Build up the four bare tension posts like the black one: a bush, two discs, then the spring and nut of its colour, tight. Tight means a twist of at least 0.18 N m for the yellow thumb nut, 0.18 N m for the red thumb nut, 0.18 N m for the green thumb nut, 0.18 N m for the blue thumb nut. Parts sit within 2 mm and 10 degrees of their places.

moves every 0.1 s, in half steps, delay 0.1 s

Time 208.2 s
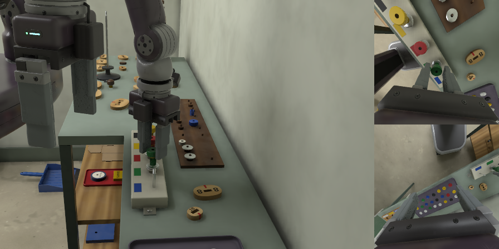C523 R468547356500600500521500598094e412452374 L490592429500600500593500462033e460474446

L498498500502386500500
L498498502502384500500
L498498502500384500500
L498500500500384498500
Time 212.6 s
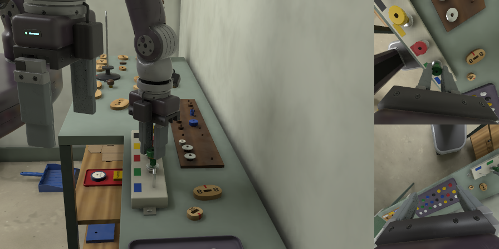C523 R468547356500600500521500598094e412452374 L489592429500600500569500428025e460474446

L500500502500618500500
L500500502500616500500
L500500502498608500500
L500500502498570500500
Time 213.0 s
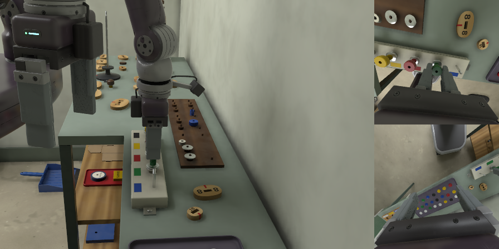C523 R468547356500600500521500598094e412452374 L489592429500600500493500400025e460474446

L500500502500528500500
hold
hold
L500500502500454498510
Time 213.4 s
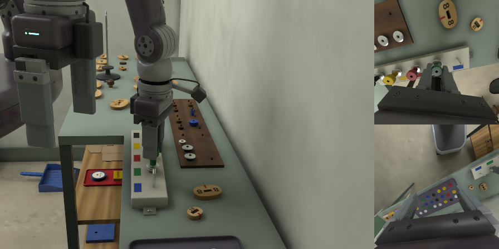C523 R468547356500600500521500598094e412452374 L489592429500600500472500404025e460474446

L500500502500408498508
L498500502502386500500
L496498501502384500500
L498498500500384500500
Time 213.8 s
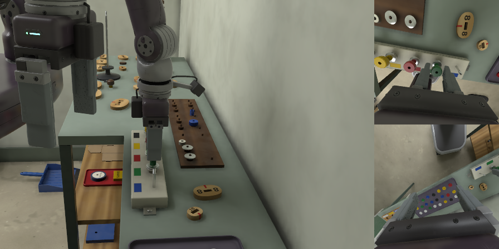C523 R468547356500600500521500598094e412452374 L490592430500600500533500406033e460474446

L498498500500384500500
L498498500500384500500
L498498500500386500500
L498498502500384500500
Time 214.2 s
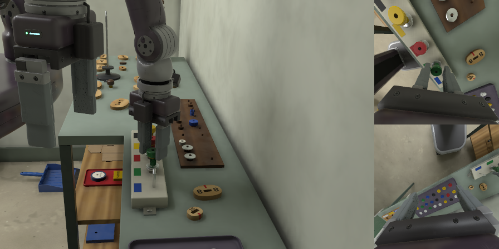C523 R468547356500600500521500598094e412452374 L490592429500600500593500462033e460474446

L498498502502386500500
L498500500502384500500
L498500500500386500500
L498498500500384500500
